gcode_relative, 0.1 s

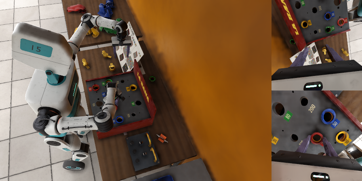R 362 53 123, 0 0 -100, -66 -75 0, 57. L 400 370 329, 0 0 -100, -99 -17 0, 80. Base. Camera 471 -649 1400, 3 56 -83, 100 3 6

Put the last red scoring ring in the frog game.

T1 G91 G1 X0.0 Y0.0 Z0.0 A0.0 B0.0 C0.0 S46.8
